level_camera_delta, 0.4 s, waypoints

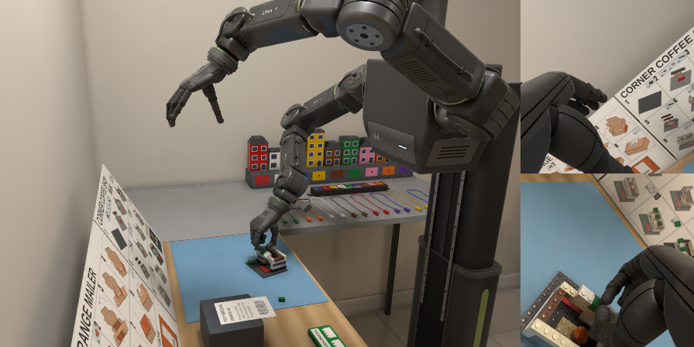R 19 558 1130, 0 100 0, -85 0 -53, 0, tips 15 29 91, 16 44 92, 6 36 62, -8 34 55, -18 33 50. L -129 163 920, 0 100 0, 96 0 27, 81, tips 13 10 103, 18 -89 104, 3 -90 105, -11 -90 102, -24 -88 86. Base. Camera 1412, 0 29 96, 100 -1 0

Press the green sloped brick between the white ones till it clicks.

R501509500500500500501t500504499i500499500m500500500r500500500l500500500 L500500500 B500500500
